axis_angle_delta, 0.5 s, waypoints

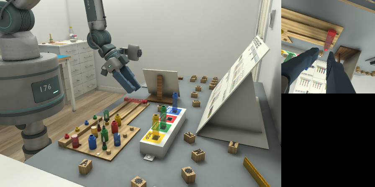R 556 98 75, 65 0 -76, 1 100 0, 28. Base. Camera 915 -613 336, -40 85 -34, 91 42 -2

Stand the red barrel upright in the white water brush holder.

position: -0.1 0.2 -1.0; rotation: 0.77 0.33 0.54 0.3
base: 0.0 0.0 0.0
